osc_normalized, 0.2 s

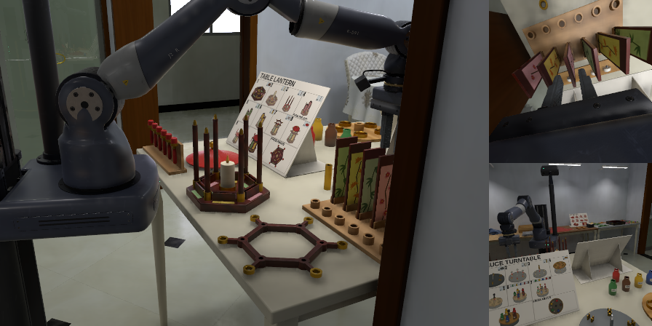R 686 -42 208, 0 0 -100, -28 96 0, 30. Base. Camera 216 -892 483, 16 93 -33, 99 -16 1

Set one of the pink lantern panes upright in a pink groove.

[0.001, -0.002, -0.098, 0.000, 0.000, 0.000, 0.46, 0.000, 0.000, 0.000]
